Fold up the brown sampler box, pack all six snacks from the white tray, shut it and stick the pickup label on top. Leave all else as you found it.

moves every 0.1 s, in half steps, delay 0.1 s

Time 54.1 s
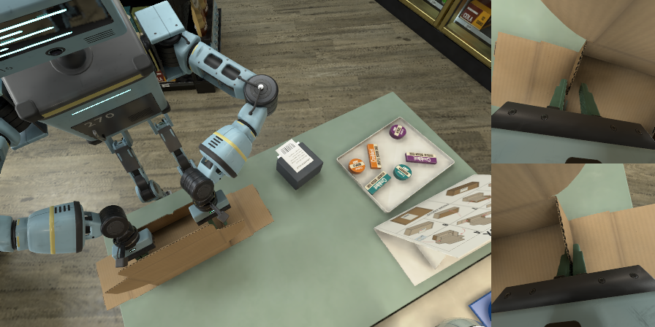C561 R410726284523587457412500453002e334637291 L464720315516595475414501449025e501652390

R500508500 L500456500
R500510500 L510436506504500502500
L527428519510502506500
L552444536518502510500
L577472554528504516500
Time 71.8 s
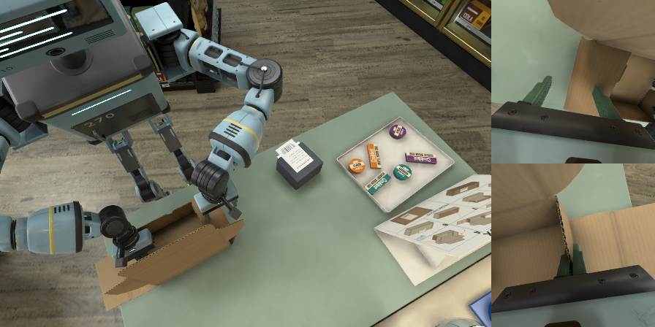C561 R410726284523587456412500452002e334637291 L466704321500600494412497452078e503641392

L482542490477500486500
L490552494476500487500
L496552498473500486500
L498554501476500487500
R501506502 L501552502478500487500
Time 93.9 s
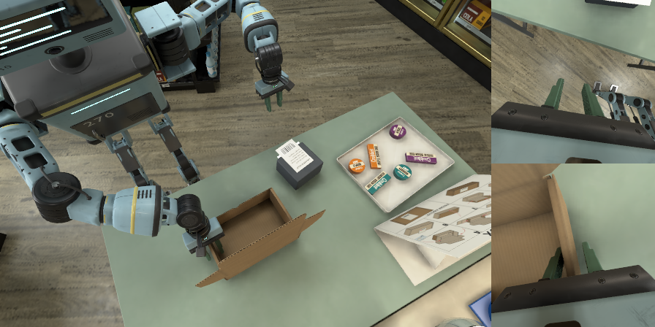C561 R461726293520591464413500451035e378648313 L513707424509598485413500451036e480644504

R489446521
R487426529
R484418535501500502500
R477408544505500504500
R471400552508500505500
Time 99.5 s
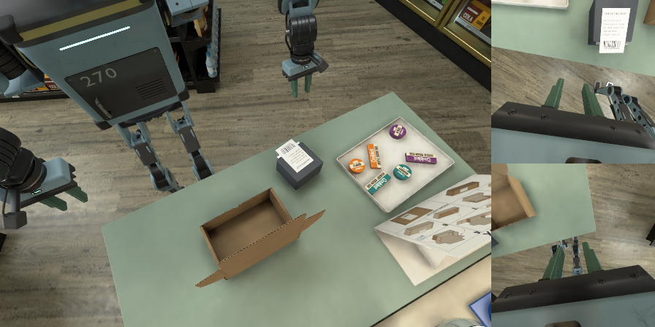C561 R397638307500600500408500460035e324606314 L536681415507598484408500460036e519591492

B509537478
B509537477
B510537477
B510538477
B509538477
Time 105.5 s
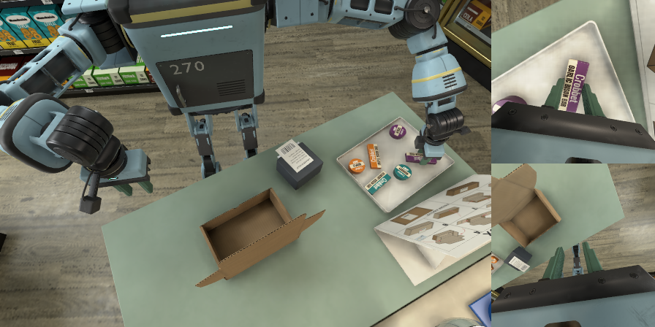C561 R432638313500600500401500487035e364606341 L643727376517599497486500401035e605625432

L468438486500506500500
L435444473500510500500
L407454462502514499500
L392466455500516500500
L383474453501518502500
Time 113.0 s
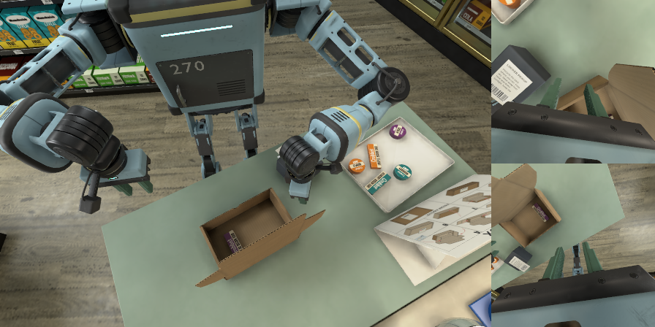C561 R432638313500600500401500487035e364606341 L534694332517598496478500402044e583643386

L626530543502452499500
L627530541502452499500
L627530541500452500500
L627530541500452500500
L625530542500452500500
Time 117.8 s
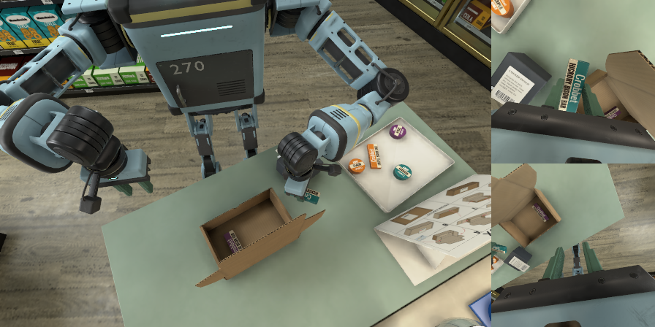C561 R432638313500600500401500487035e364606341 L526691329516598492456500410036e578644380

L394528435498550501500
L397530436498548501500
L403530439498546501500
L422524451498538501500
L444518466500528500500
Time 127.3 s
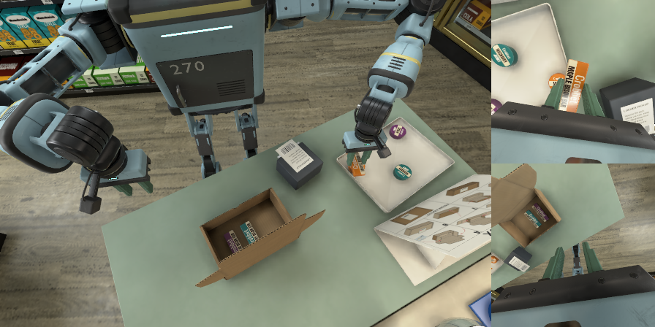C561 R432638313500600500401500487035e364606341 L574704360502598483401500489035e606618434

L401460436500482500500
L401460436498484501500
L401464436498484501500e465542395
L401470436501484502500
L397480433501484502500
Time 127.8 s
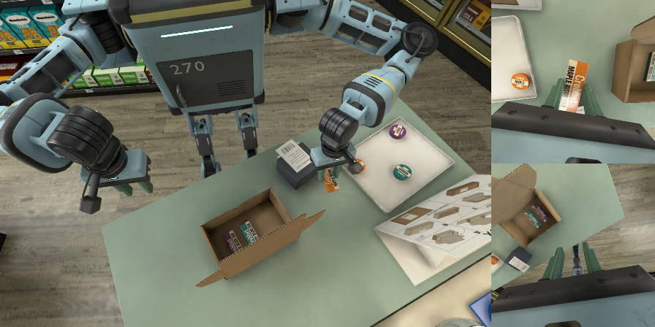C561 R432638313500600500401500487035e364606341 L546693342505598483404500474035e600632409

L397494433500484500500
L397510433500484500500
L398522435498484501500
L400530438498484501500
L408534443497484499500
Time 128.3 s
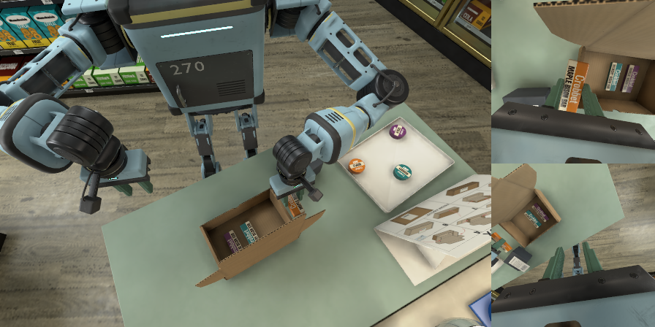C561 R432638313500600500401500487035e364606340 L518695324507599485409500459035e579643380

L426530454497488499500
L447522466498492501500
L475510482
hold
L501500502500500500500
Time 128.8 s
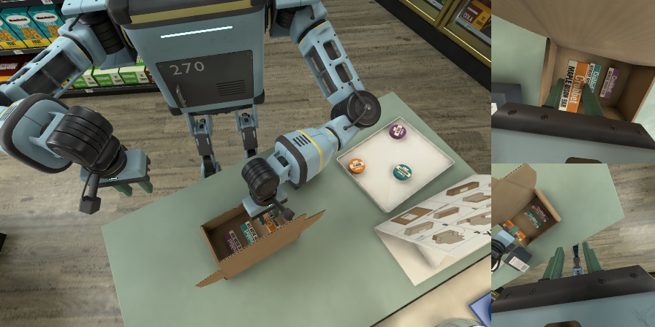C561 R432638313500600500401500487035e364606340 L503700315508598484413500451035e562647369

hold
L500506500
L500528500
L498554501
L500576500
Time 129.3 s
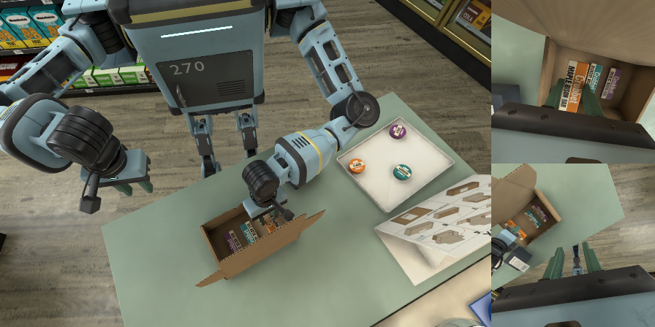C561 R432638313500600500401500487035e364606340 L503704315509598485413500451035e561648369

L500584500
L500576500
L500562500
L501548502
L500532500
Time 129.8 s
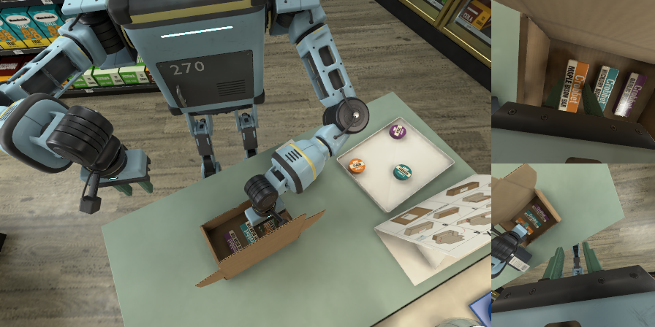C561 R432638313500600500401500487035e364606340 L503724315509598485413500451035e558656372

L498516501
hold
hold
L500504500500500500510
L500504500500500500509
hold
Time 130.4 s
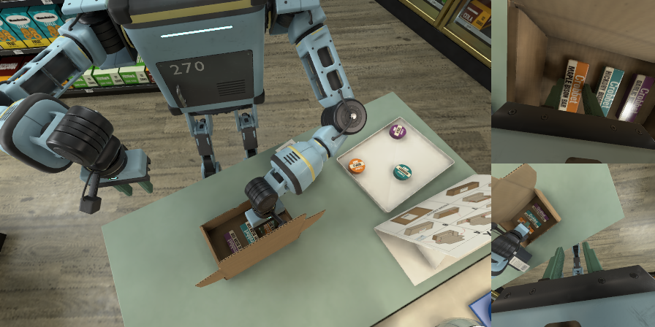C561 R432638313500600500401500487035e364606341 L503727315509598484413500451036e557657372

hold
L500492500
L500468500
L500440500
L500416500e516474492
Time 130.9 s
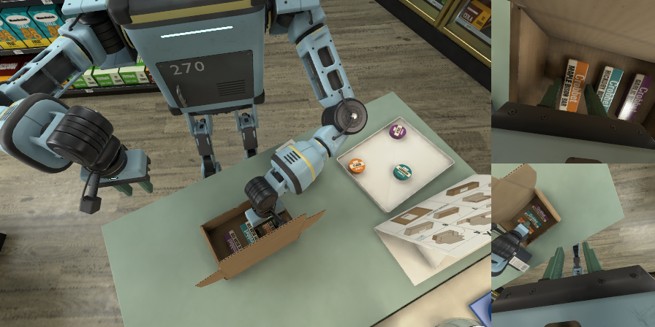C561 R432638313500600500401500487035e364606340 L503724315508598484413500451044e557656372

L500402500
L500392500
L508390502
L547416516502498499500
L588452531
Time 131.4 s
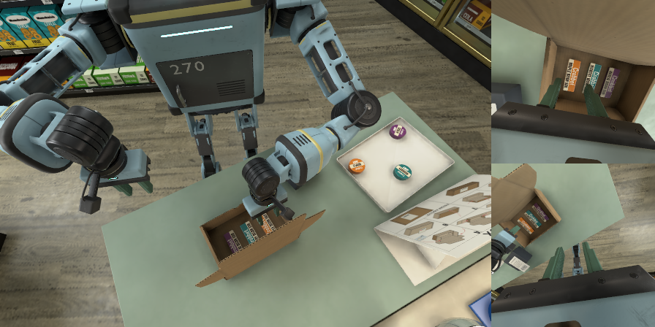C561 R432638313500600500401500487035e364606341 L504697315508598484413500451044e563646369

L614480539501498502500
L622494541501498502500
L623500543502498499500
L621500542502498499500
L621500542500498500500
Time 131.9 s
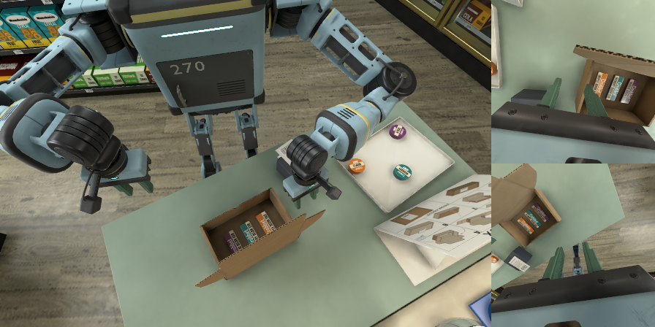C561 R432638313500600500401500487035e364606341 L533691325509599485414500450044e586639386

L622500544500498500500
L623500543500498500500
L622500541500496500500
L621500542
L621502542502498499500
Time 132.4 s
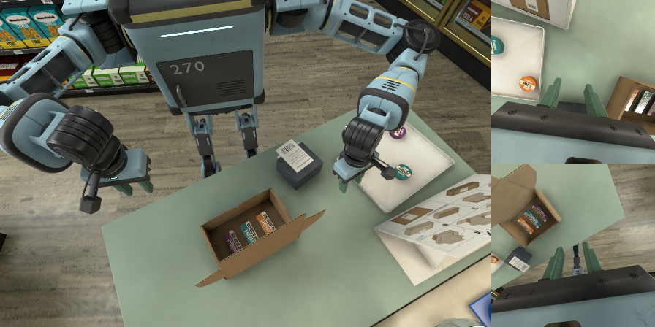C561 R432638313500600500401500487035e364606341 L567691337508598485415499448044e601629411

L622510544
L618520546500498500500
L613532549
L606544549500498500500
L601554549
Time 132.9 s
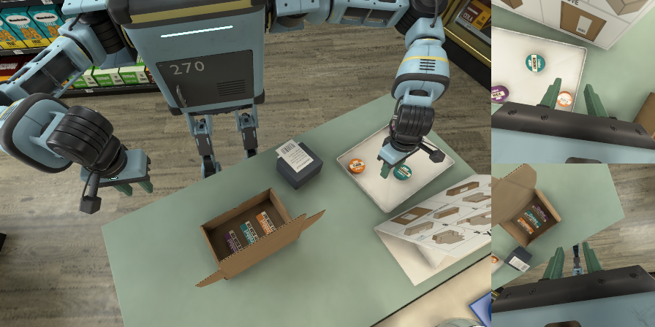C561 R432638313500600500401500487035e364606341 L599695349509599485416499446044e606619431

L593558547
L575550539501498497500
L553534526
L527518514500498500500
hold
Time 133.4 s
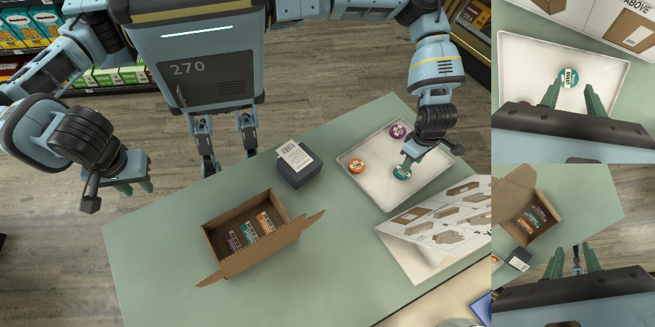C561 R432638313500600500401500487035e364606341 L622709360510598486417500445044e606617435

L500500500
hold
L500504500500500500530
L500528500
L499554503
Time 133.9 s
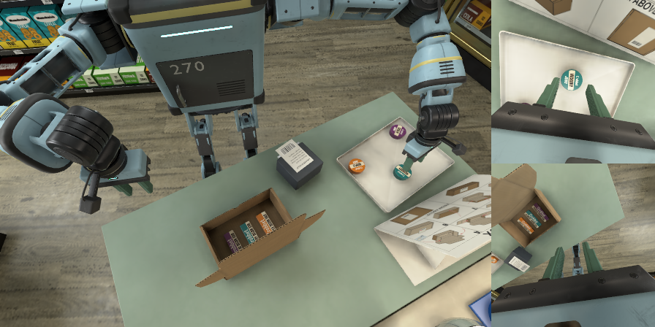C561 R432638313500600500401500487035e364606341 L623710361509598485417500444059e606617435

L499562503
L501554502
L501546502
L501538502
L498522501
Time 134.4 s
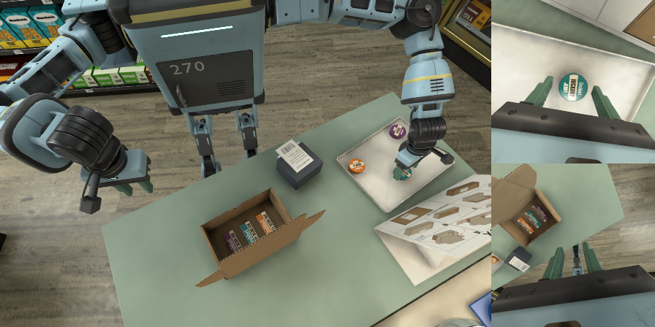C561 R432638313500600500401500487035e364606341 L623725361509599486417500445074e605624431

hold
hold
L500500500
L500500500500500500477
hold
hold
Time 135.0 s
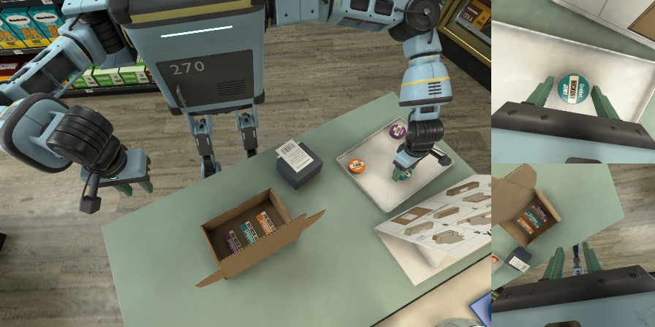C561 R432638313500600500401500487035e364606341 L623727361509598486417500444065e605626430

hold
hold
hold
L500474500
L495448499
L469438491
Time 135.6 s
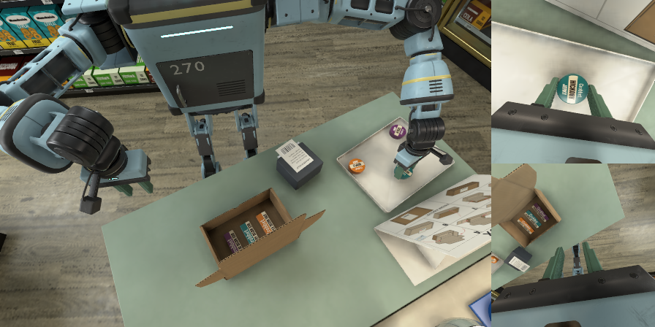C561 R432638313500600500401500487035e364606340 L623723361510598485417500444055e605625431

L435444485500502500500
L407456477
L388468472
L378472468501502502500
L378472468
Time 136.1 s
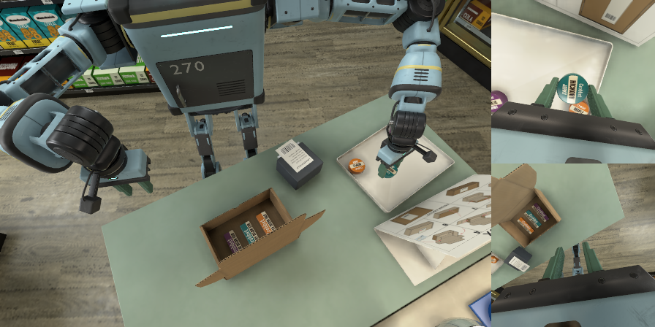C561 R432638313500600500401500487035e364606341 L600711356510598485416500445055e606620433

L378472468500502500500e493526457
L378474468e489532446
L381474464e484538435
L380480462501502502500
L380482455
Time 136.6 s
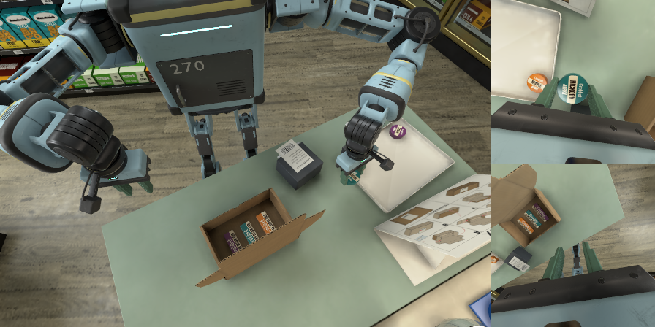C561 R432638313500600500401500487035e364606341 L567703347509599486415500447055e603628420

L382486447498502501500
L385492440
L389496436500502500500
L390500433
L392500432500502500500
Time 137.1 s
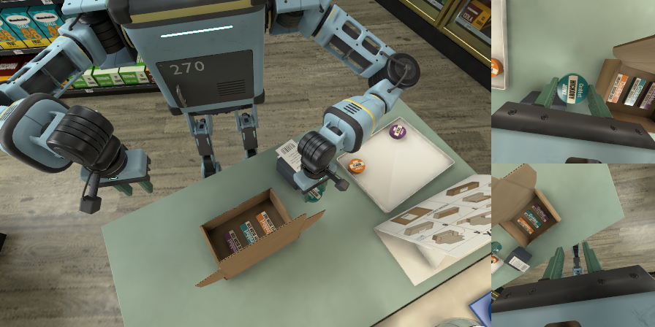C561 R432638313500600500401500487035e364606341 L535700331509599485414500448054e590642394

L391500430
L391500430498502501500
L392500432498502501500
L391500430
L394500433500502500500
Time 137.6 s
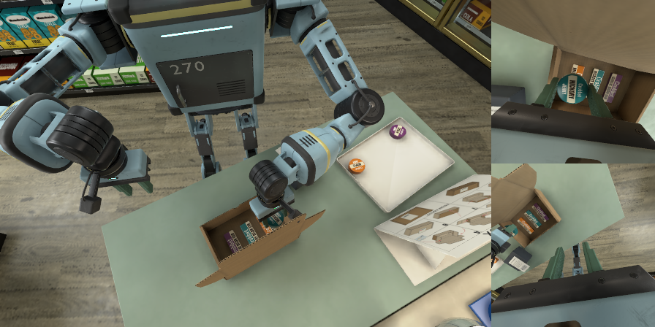C561 R432638313500600500401500487035e364606341 L505700312509599485414500449054e564647370

L399500437498504501500
L417500447
L442500462
L472500480
hold
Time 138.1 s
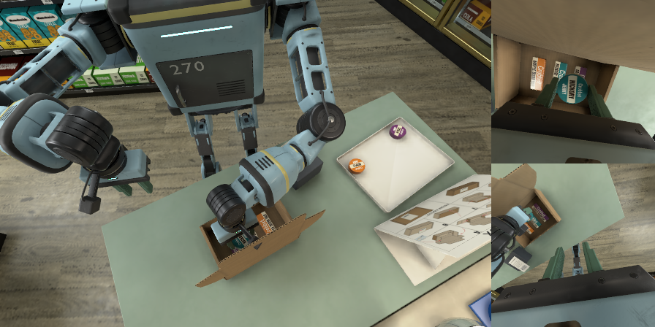C561 R432638313500600500401500487035e364606341 L482700298508598485413500451054e537644358

hold
hold
L502524499
L502550499
L502568499
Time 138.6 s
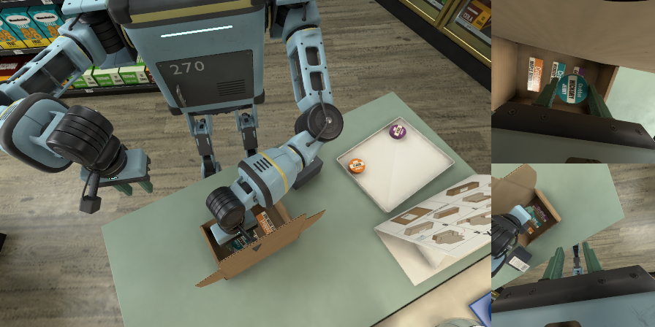C561 R432638313500600500401500487035e364606341 L483704298508598485413500451054e536645358

L502572499
L500566500e480530514
L500550500
L498536501
L501528502
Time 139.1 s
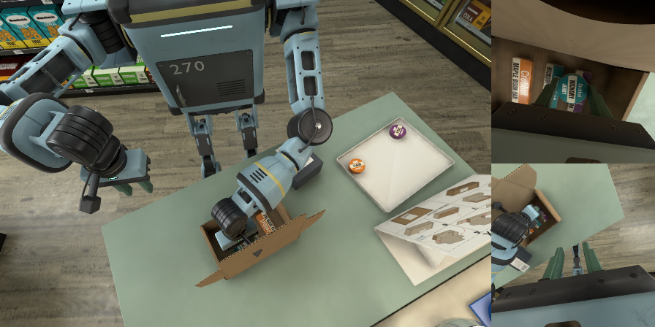C561 R432637313500600500401500487035e364606341 L483720298508598485413499451054e532652361

L500516500
hold
hold
hold
L500500500
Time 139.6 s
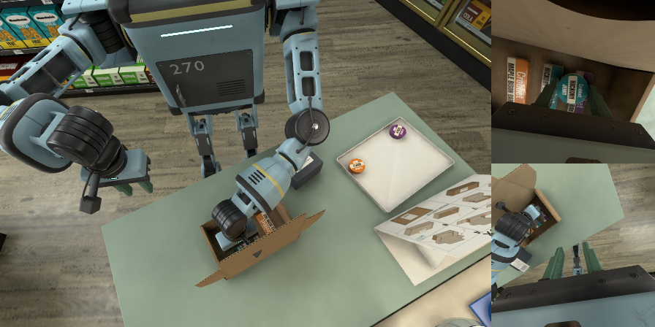C561 R432638313500600500401500487035e364606341 L483723298508598484413500451055e530653361

hold
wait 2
L500500500500500500510
L500500500500500500509
hold
hold
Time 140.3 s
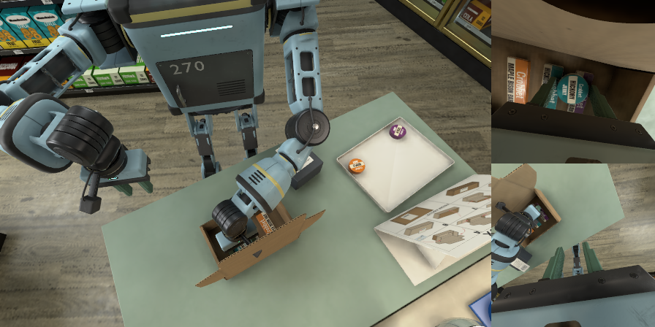C561 R432638313500600500401500487035e364606341 L483723298508598484413499451063e530653361

L500498500
L500476500
L503448501
L509424504
L520412514
L549432536502496499500
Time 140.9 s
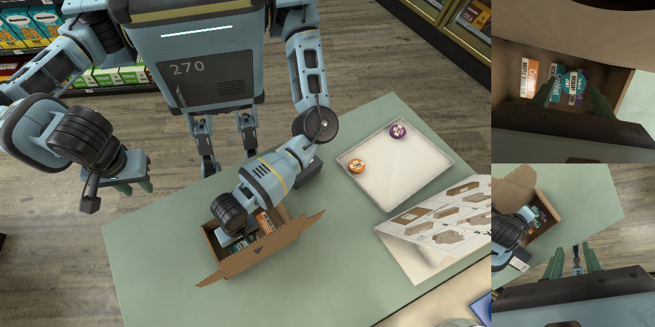C561 R432638313500600500401500487035e364606341 L484710298508598484413499451063e535649360

L583468560502494499500
L602492577502494499500e615516552
L608498580500492500500
L606502579500492500500
L606502579503492501500
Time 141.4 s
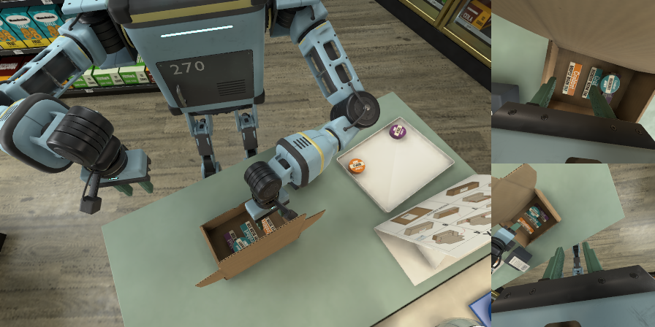C561 R432638313500600500401500487035e364606341 L508703316509598484416499446063e561649369

L606502579503492501500
L607502578502494499500
L607504578502494499500
L606504579502492499500
L606504579502492499500
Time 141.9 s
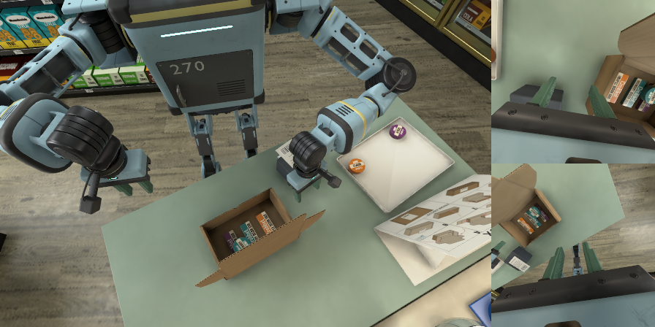C561 R432638313500600500401500487035e364606341 L537703337510598486419500441063e588644393

L606506576500494500500
L605506575500494500500
L606506576502492499500
L606508576502492499500
L605508575500494500500
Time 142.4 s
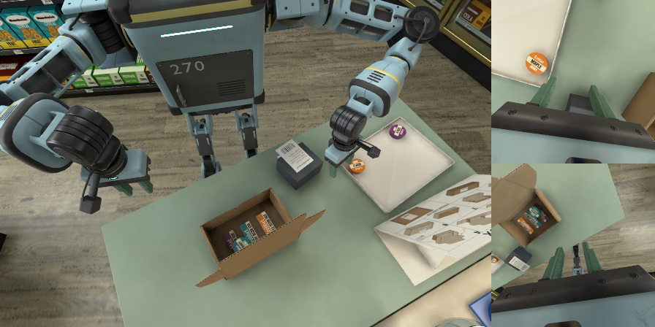C561 R432638313500600500401500487035e364606341 L566705358511598486424500435063e603629422

L605508575501494502500
L606506576501494502500
L605506575500492500500
L606508576500492500500
L606508576502494499500
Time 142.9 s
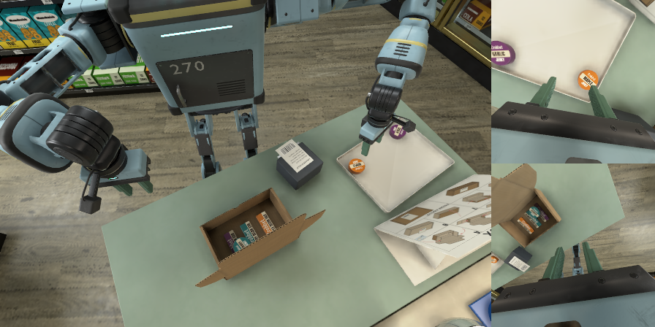C561 R432638313500600500401500487035e364606341 L595707379512598487428499430063e605608444

L605506575502494499500e488456538
L604506573500492500500e489466528
L601506572500492500500e490474522
L583506560500494500500
L562504542
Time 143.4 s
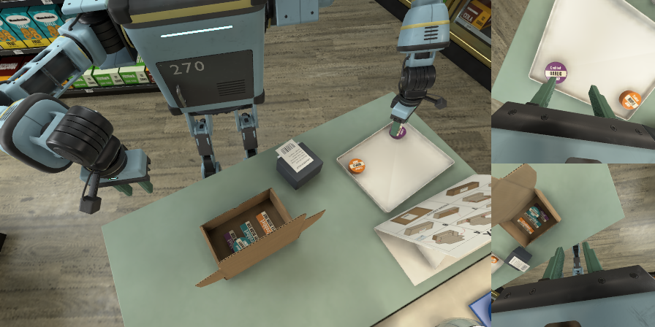C561 R432638313500600500401500487035e364606341 L623709399512599488433500426063e602596453

L536502525
hold
L501500502
hold
L500502500500498500511
L500524500
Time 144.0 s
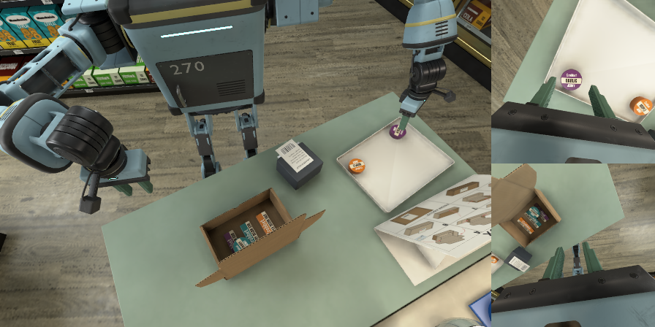C561 R432638313500600500401500487035e364606340 L630710404513598488433500425063e602595454

L499550503
L500560504
L499556503
L500548500
L499540503
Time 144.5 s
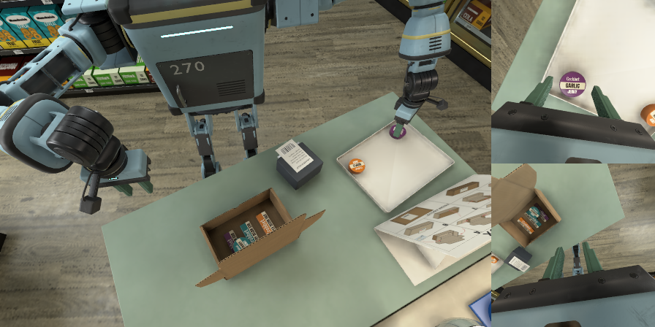C561 R432638313500600500401500487035e364606340 L630721404512599488434499425074e604602449

L501524502
L500510500
hold
hold
L500500500500500500477
